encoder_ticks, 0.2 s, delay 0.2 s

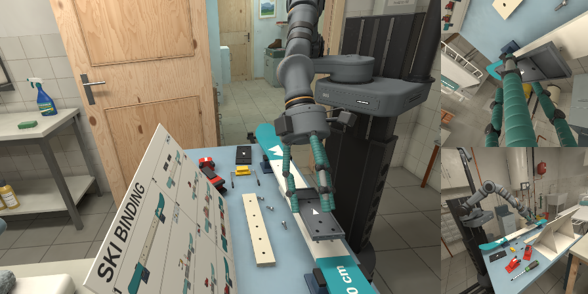R joints 62 -96 52 86 71 18 -8, 593 257 133, 35 54 -77, -41 -65 -64, 70. Torso joints 846. Base. Camera 960 476 471, -49 -75 -45, -81 58 -7
2758,957,2643,3031,2851,2252,1954,70,846,0,0,2048

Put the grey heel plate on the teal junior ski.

2921,803,2719,2985,2936,2259,1855,60,846,0,0,2048
